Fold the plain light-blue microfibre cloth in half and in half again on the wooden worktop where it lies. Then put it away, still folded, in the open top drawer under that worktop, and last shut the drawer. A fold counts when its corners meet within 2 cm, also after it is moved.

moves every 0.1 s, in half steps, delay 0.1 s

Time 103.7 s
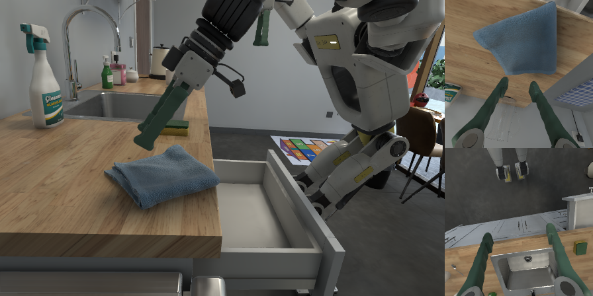C520 R538495545500600500508500400124e548415617 L467541367446584496515505401050e577466401

L459522525494530513500
L455526525494528513500
L456532523496526513500
L465536517498516508500
L478538509498506504500
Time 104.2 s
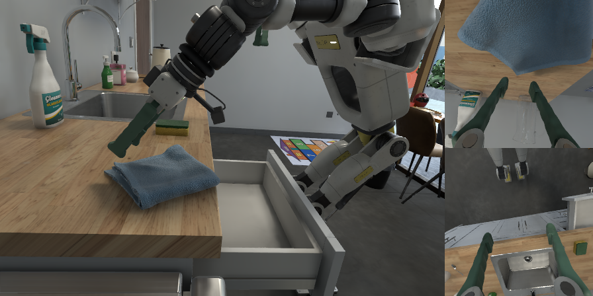C520 R538495545500600500508500400124e548415617 L456549373437578508488501401050e572474404

L487532505
L495526502
L500524500
L501520498
L500512500
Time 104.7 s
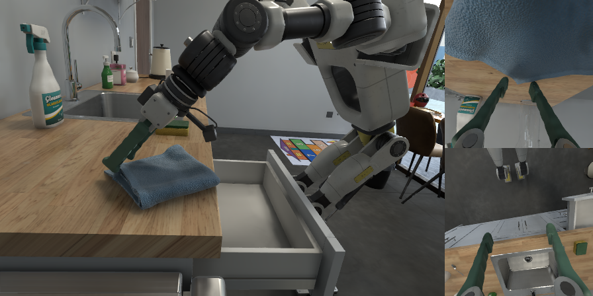C520 R538495545500600500508500400124e548415617 L454557374437577508487500401050e568480407

hold
hold
L501500498500500500490
L501500498500500500490
L500502500500500500490
L500500500500500500490
